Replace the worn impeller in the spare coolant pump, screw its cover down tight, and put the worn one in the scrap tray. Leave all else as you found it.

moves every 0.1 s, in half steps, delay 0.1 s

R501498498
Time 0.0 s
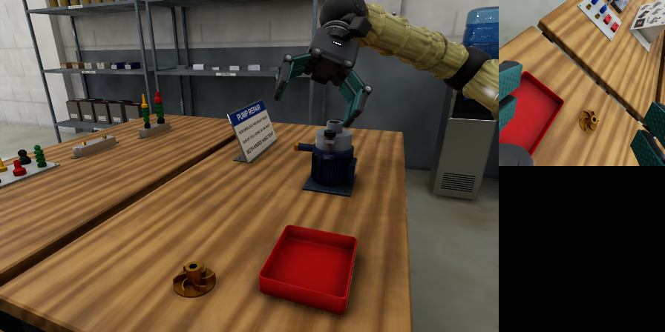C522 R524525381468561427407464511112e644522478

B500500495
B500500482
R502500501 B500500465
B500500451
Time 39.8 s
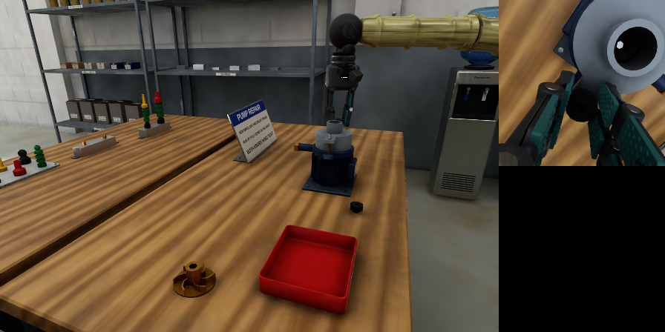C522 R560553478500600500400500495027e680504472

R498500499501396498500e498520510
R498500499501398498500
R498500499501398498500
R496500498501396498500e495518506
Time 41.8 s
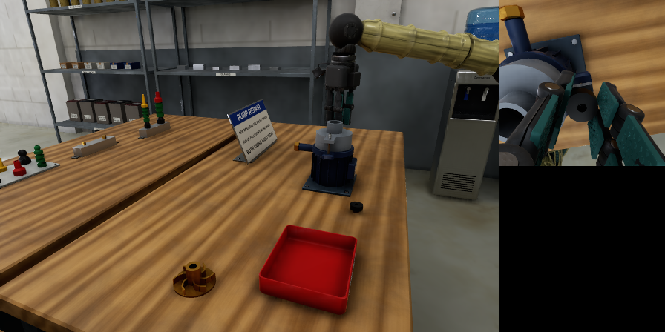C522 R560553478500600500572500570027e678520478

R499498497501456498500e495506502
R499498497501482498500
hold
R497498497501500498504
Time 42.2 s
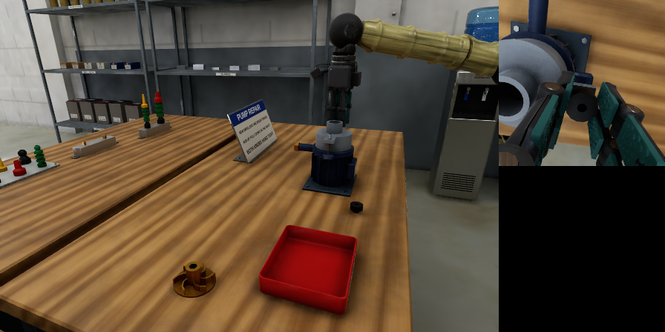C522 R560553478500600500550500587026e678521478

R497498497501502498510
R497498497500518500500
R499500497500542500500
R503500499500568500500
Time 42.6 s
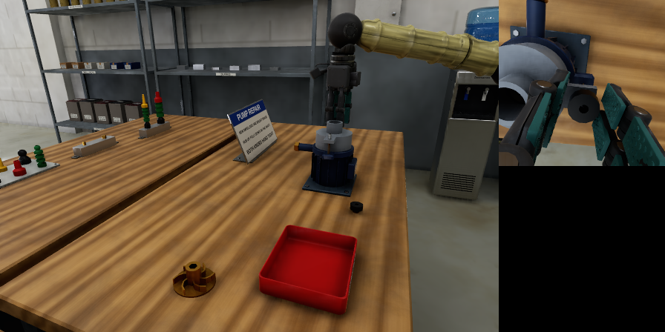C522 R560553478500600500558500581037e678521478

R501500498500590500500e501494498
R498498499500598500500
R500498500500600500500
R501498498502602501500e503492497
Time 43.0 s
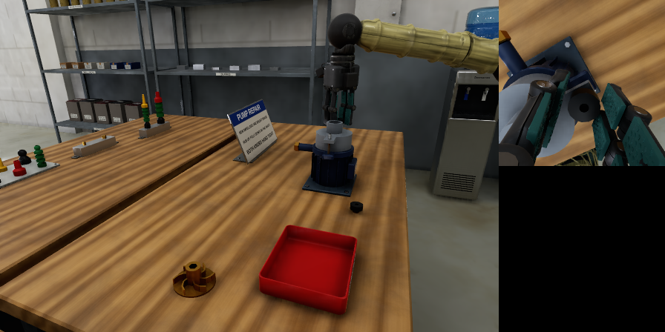C522 R560553478500600500596500527037e678519477

R501498498502602501500
R500500500500604500500
R498498499500602500500e502490496
R499498497502602501500
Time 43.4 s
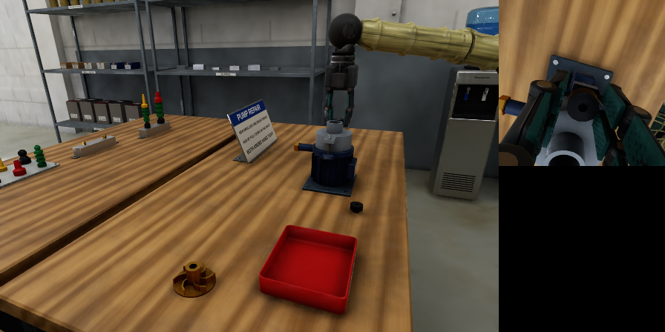C522 R560553478500600500587499451037e678516476

R499498497502602501500
R501498498499602502500e502486495
R501498498499602502500
R500500500500600500500e502490496
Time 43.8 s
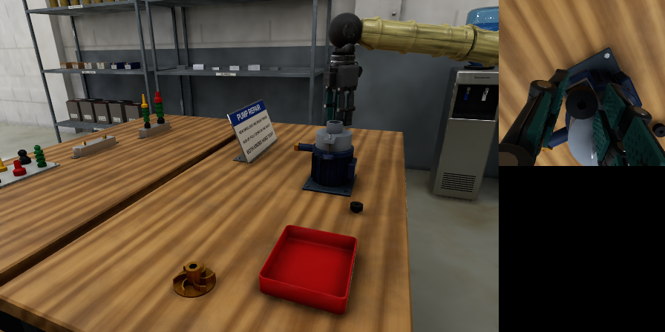C522 R560553478500600500528500404037e679513475

R501498498500602500500
R501500498502602501500e502488495
R501498498502602501500
R498500499500600500500e501486494
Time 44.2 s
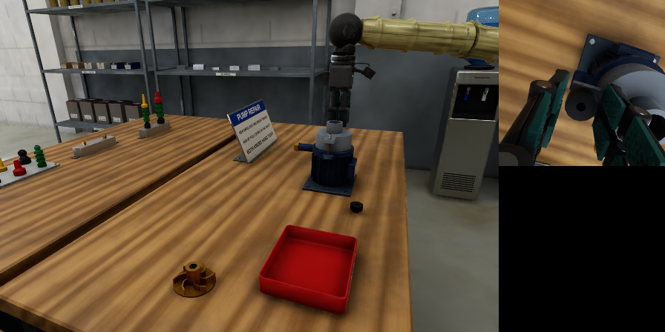C522 R560553478500600500453500412037e679510474

R498498499500602500500
R501500498500602500500e501484494
R501498498501602503500
R500498500501602503500e503484493
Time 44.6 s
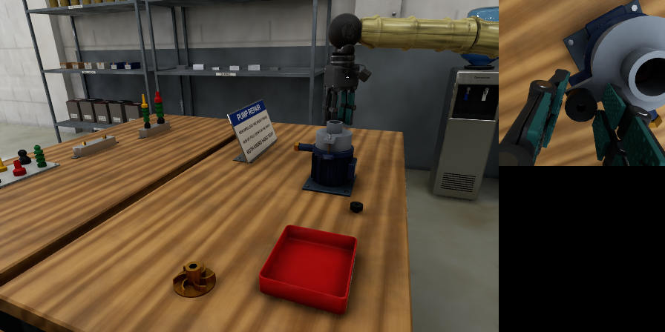C522 R560553478501600500405500470037e679507473

R500498500500602500500
R499498497500602500500e500482491
R499498497502588501500
R501498498502568501485
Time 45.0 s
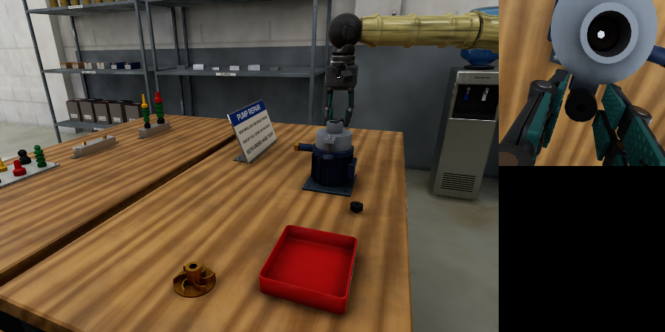C522 R560553478500600500411500545037e680503471

R501498498500526500500
R500500500500474500500e499512506
R500500500500434500500
R498500499498410499500e498520510
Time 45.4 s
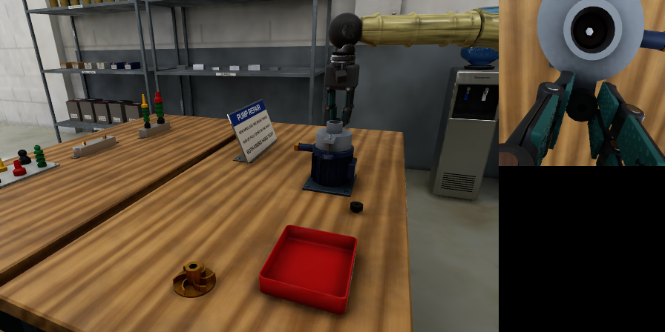C522 R560553478500600500412500548027e680501470

R498500499498400499493
R498500499500398500500e498522510
R498500499501396498504
R498500499501396498500e498520510
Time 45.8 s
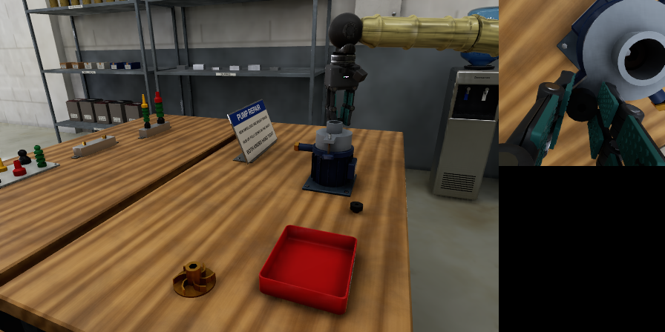C522 R560553478500600500403500477026e680505472

R498500499500396500500
R498500499501396498500
R498500499501398498500e495516506
R498500499501396498500
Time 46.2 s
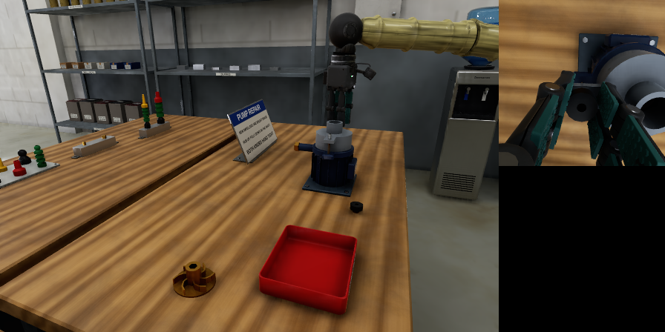C522 R560553478500600500447500415026e680509474

R496500498500396500500e497518507
R496500498500396500500
R496500498501396498500e496514505
R497500497501398498500
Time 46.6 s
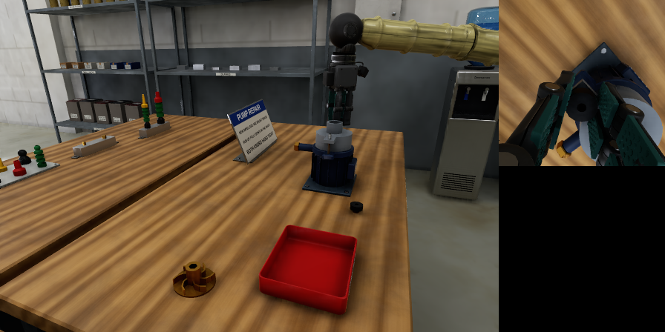C522 R560553478500600500522500403026e679512475

R497500497500398500500e498514505
R497500497498396499500
R497500497499396497500e493514506
R497500497499396497500
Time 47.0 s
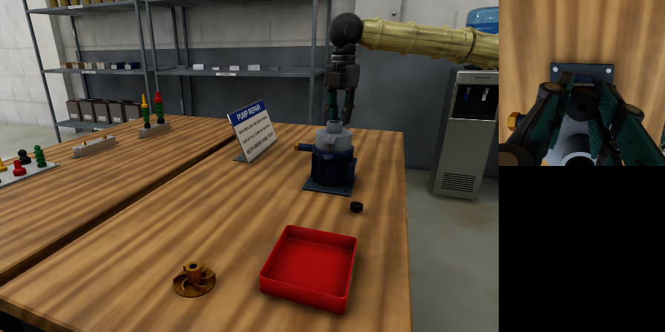C522 R560553478500600500584500446026e679515476

R497500497498396499500
R497500497498398499500e496514505
R497500497501398498500
R497498497501396498500
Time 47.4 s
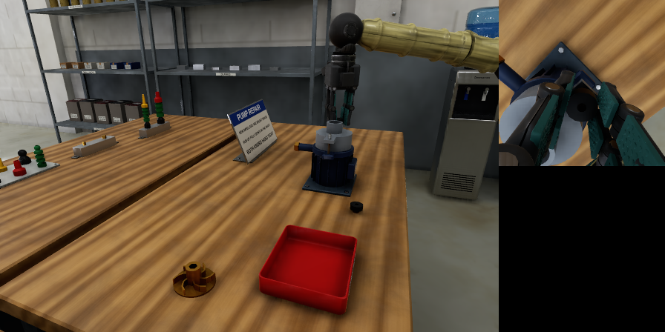C522 R560553478500600500598500520026e678518477

R497498497499398497500e494512504
R497498497499408497500
R497500497501428498510
R497500497500472500500
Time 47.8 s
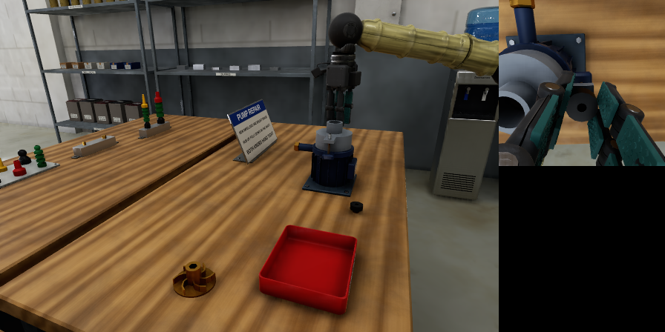C522 R560553478500600500561500579026e678520478

R497500497500524500500
R501498498500564500500e500498500
R501498498500590500500
R500500500500600500500
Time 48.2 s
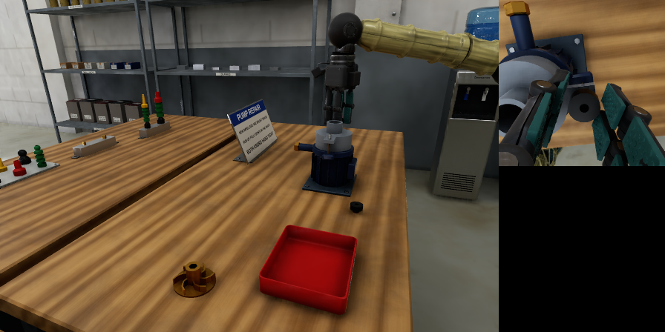C522 R560553478500600500579500561036e678520478

R500498500502600501500e502490496
R501498498502600501500
R501500498500602500500
R499498497500602500500e502490496
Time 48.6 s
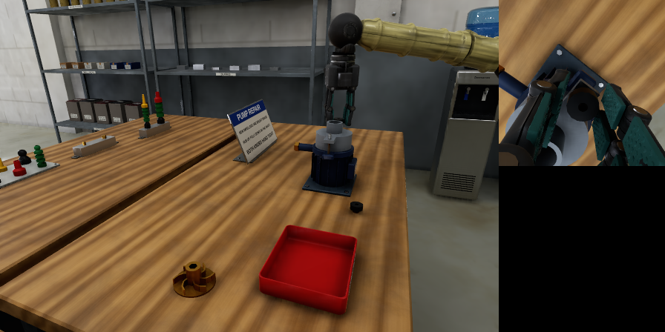C522 R560553478500600500599500488036e678518477

R499498497502602501500
R500500500502602501500
R501498498499602502500e502490496
R499498497499602502500
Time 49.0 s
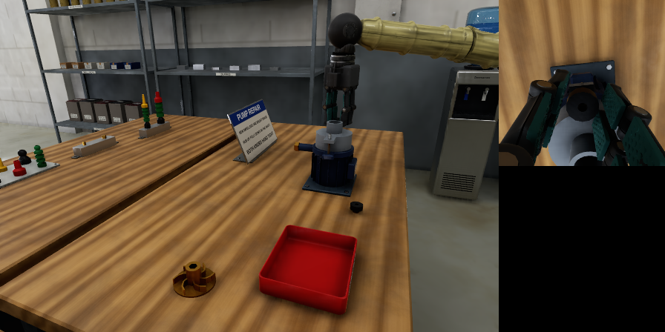C522 R560553478500600500562500422036e679514476

R498498499500602500500e500488496
R500498500500600500500
R501500498502602501500
R501498498502602501500e502488495
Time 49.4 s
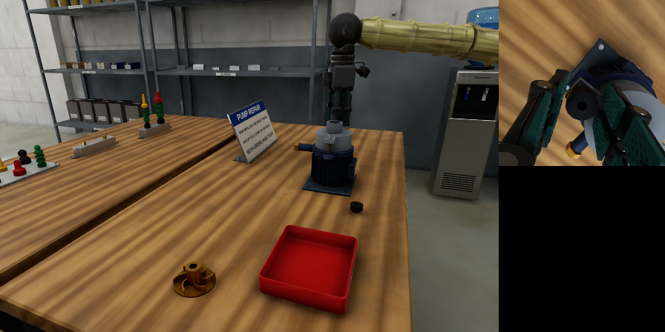C522 R560553478500600500490500401036e679512475

R499498497500600500500
R500500500499600502500
R500498500501602503500e502486495
R501498498500602500500
